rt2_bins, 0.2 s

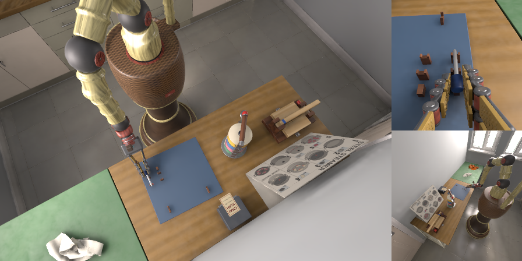R 442 -338 44, 80 -16 -58, -20 -98 0, 18. Base. Camera 762 -248 1164, -29 21 -94, 60 80 -1

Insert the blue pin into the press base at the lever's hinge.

0 128 127 138 128 128 128 254 128 128 128
